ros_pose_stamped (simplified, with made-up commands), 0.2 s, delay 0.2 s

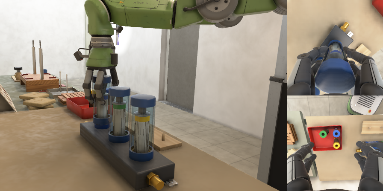R 565 -319 222, 0 0 -100, -34 94 0, 110, tips 19 -63 147, 18 63 146, -18 63 147, -18 -63 146. L 578 -43 130, -1 0 -100, -55 -83 0, 36, tips 18 26 145, 18 -26 145, -18 -26 145, -18 27 145. Base. Camera 617 707 300, -21 -95 -21, -98 21 3
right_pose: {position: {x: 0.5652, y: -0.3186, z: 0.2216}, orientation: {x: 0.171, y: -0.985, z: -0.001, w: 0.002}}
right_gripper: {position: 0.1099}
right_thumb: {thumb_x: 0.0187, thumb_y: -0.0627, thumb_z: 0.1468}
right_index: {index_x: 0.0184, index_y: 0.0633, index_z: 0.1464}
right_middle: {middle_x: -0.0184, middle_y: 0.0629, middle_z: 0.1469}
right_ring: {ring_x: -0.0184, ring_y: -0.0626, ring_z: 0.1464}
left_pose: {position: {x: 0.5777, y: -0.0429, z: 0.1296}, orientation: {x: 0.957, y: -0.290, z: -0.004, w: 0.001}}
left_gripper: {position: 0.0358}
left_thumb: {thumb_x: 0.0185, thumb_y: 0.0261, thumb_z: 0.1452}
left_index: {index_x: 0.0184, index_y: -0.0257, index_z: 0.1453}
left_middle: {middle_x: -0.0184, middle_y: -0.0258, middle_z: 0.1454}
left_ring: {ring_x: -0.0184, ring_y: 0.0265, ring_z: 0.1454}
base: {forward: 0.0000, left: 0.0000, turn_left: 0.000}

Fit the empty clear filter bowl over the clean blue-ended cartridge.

right_pose: {position: {x: 0.5650, y: -0.3187, z: 0.2217}, orientation: {x: 0.171, y: -0.985, z: -0.001, w: 0.002}}
right_gripper: {position: 0.1102}
right_thumb: {thumb_x: 0.0187, thumb_y: -0.0619, thumb_z: 0.1467}
right_index: {index_x: 0.0184, index_y: 0.0627, index_z: 0.1471}
right_middle: {middle_x: -0.0184, middle_y: 0.0633, middle_z: 0.1469}
right_ring: {ring_x: -0.0184, ring_y: -0.0621, ring_z: 0.1471}
left_pose: {position: {x: 0.5771, y: -0.0429, z: 0.1215}, orientation: {x: 0.957, y: -0.290, z: -0.002, w: 0.001}}
left_gripper: {position: 0.0212}
left_thumb: {thumb_x: 0.0175, thumb_y: -0.0120, thumb_z: 0.1262}
left_index: {index_x: 0.0244, index_y: 0.0283, index_z: 0.1053}
left_middle: {middle_x: -0.0124, middle_y: 0.0272, middle_z: 0.1085}
left_ring: {ring_x: -0.0124, ring_y: -0.0275, ring_z: 0.1064}
